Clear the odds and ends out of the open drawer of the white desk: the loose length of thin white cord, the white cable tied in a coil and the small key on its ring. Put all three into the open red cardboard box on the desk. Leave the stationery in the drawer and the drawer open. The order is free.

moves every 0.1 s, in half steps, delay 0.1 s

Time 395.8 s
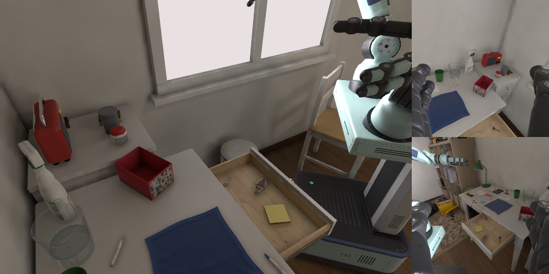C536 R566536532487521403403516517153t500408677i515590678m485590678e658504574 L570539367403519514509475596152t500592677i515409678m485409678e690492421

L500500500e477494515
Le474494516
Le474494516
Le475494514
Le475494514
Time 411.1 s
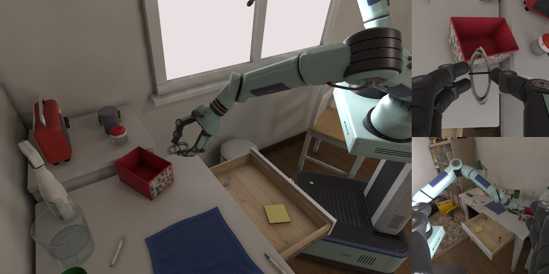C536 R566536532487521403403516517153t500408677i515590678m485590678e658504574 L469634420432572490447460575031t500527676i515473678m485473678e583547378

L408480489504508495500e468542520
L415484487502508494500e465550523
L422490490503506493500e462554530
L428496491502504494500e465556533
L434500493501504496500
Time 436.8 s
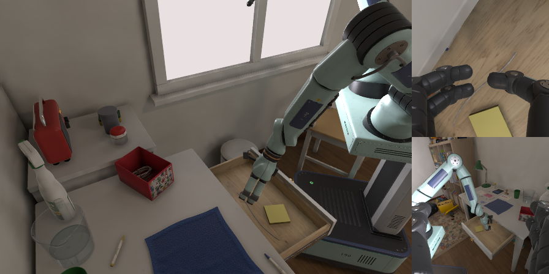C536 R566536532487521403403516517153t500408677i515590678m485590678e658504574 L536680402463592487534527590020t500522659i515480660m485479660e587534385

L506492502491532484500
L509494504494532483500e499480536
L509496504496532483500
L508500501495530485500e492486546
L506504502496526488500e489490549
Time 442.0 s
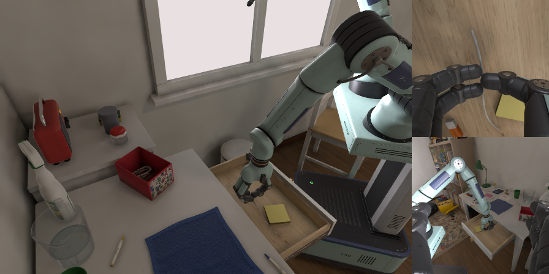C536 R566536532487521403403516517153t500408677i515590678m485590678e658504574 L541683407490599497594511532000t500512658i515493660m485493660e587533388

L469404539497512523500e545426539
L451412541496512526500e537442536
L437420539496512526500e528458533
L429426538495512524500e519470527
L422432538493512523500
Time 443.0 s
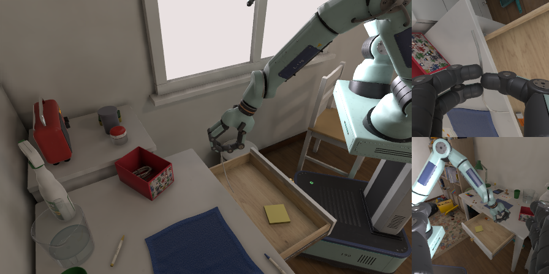C536 R566536532487521403403516517153t500408677i515590678m485590678e658504574 L506642427450587495586550509000t500512658i515493660m485493660e594518403

L403452532492510514500
L402454530492510514500
L400458529491510512500
L398460528491510512500
L397464526492510510500
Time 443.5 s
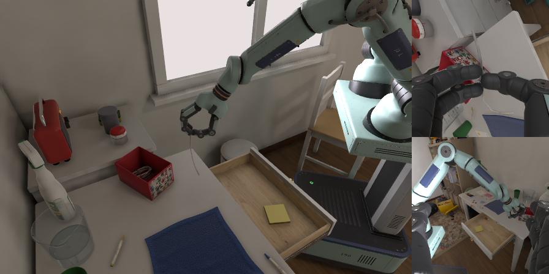C536 R566536532487521403403516517153t500408677i515590678m485590678e658504574 L479630436440580494580560497000t500512658i515493660m485493660e586525409

L396466523492510510500
L398472519493508508500
L404478513493506506500
L415486507494504504500
L432496497
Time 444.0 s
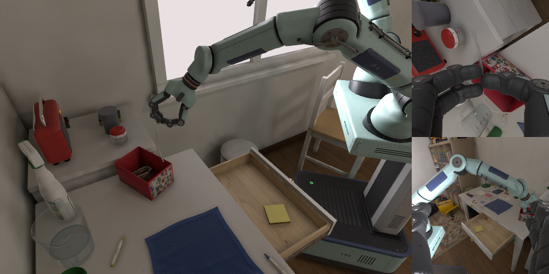C536 R566536532487521403403516517153t500408677i515590678m485590678e658504574 L451622441436576493577563487000t500512658i515493660m485493660e574542414

L454506490499502502500
L477506493
hold
L500498500
hold
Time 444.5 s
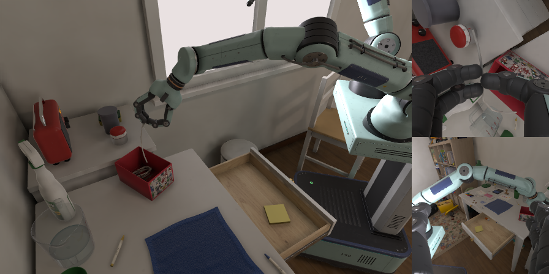C536 R566536532487521403403516517153t500408677i515590678m485590678e658504574 L444623440435576493576563486000t500512658i515493660m485493660e570549415

L501506498
L501526498
L500548496
L497566490502500501500
L495568481t500493496i500505498m500504498
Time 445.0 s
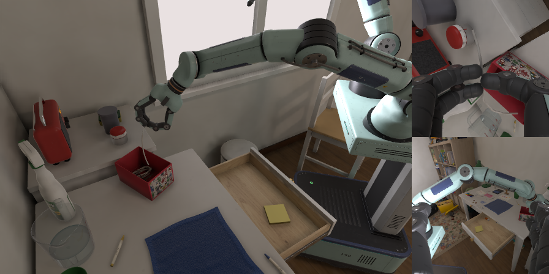C536 R566536532487521403403516517153t500408677i515590678m485590678e658504574 L444630439435576494576564486000t500512658i515493660m485493660e569552414

L490552466
L485530451
L483518439
L482512437
L480510436
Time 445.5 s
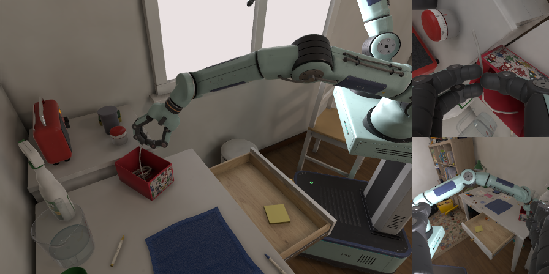C536 R566536532487521403403516517153t500408677i515590678m485590678e658504574 L441641428435576494576564487000t500512658i515493660m485493660e567560408

L480510436
L481512439
L484514448495502502500
L490520472483506504500
L492524493476510506500
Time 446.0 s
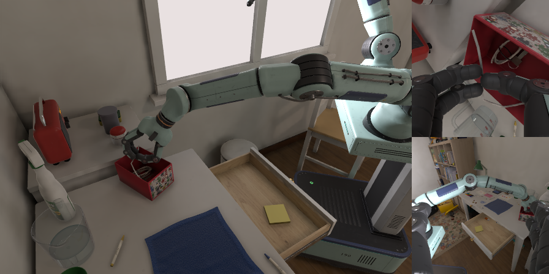C536 R566536532487522403403516517153t500408677i515590678m485590678e658504574 L436644412434575493575564484000t500512658i515493660m485493660e566568403

L493528506472514506500e493502534
L494528504472512506500
L496522505477510504500
L497518507484506502500
L497516514
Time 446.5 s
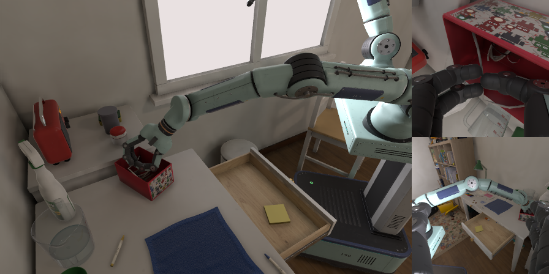C536 R566536532487521403403516517153t500408677i515590678m485590678e658504574 L435651413430569483570560461000t500512658i515493660m485493660e564570410

L496516520
L497510512
hold
hold
hold
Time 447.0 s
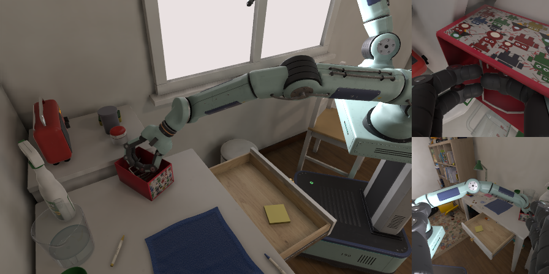C536 R566536532487521403403516517153t500408677i515590678m485590678e658504574 L434653415430569482569560461000t500512658i515493660m485493660e564572412

Lt500496497i500503498m500503499
Lt500499500i500501500m500501500
Lt500501500i500499500m500499500
hold
Lt500501500i500498500m500498500
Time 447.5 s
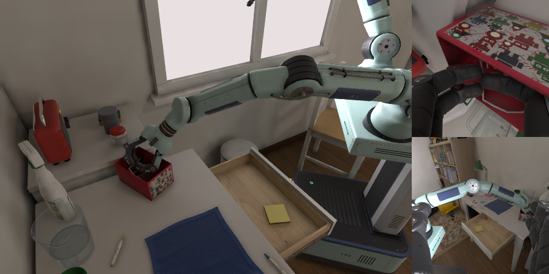C536 R566536532487521403403516517153t500408677i515590678m485590678e658504574 L434653415430569482569560461000t500512659i515493660m485493660e564572412

Lt500502500i500498500m500498500
Lt500504500i500496500m500496500
Lt500507500i500491500m500492500
Lt500505500m500492500
Lt500502500
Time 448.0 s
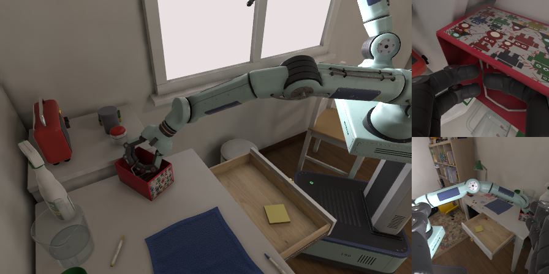C536 R566536532487521403403516517153t500408677i515590678m485590678e658504574 L434653415430569482569560461009t500518659i515486660m485487660e564572412

hold
hold
L502492501
L510472502
L516446504
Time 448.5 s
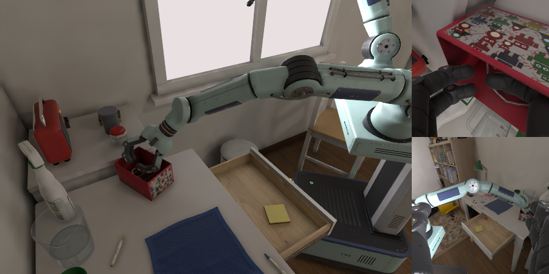C536 R566536532487521403403516517153t500408677i515590678m485590678e658504574 L435651416430569482569560461014t500519659i515483660m485483660e564569412

L521422502504502501500
L530412499506504500500
L551412492511504500500e545408441
L570420491513506499500
L585434487513506499500
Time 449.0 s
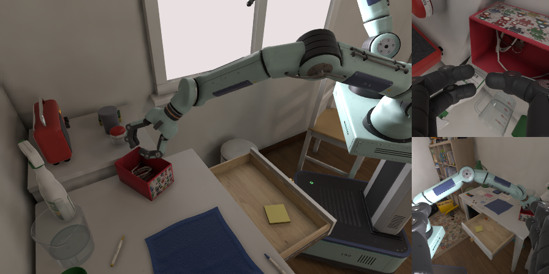C536 R566536532487521403403516517153t500408677i515590678m485590678e658504574 L444632415429569488568563463014t500519659i515483660m485483660e574546401

L586450489512506498500
L569464493509504499500
L550478494
L525492497503500497500
hold
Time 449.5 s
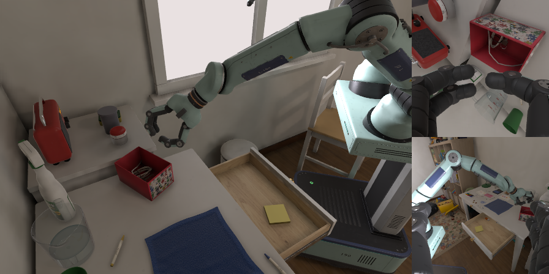C536 R566536532487521403403516517153t500408677i515590678m485590678e658504574 L461620413428570496566566465014t500519659i515483660m485483660e586530394

L500502500
hold
hold
hold
hold
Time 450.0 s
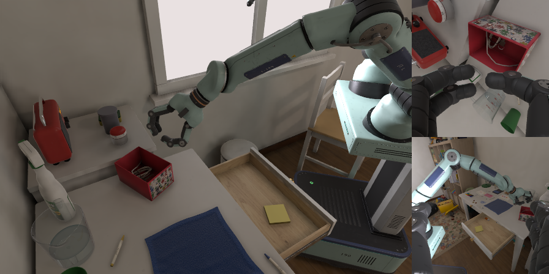C536 R566536532487521403403516517153t500408677i515590678m485590678e658504574 L461621413429570496567566466014t500519659i515483660m485483660e586530394

hold
hold
hold
hold
hold
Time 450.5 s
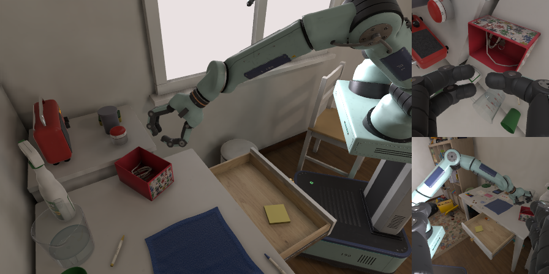C536 R566536532487521403403516517153t500408677i515590678m485590678e658504574 L461621413429570496567566466014t500519659i515483660m485483660e586530394

done
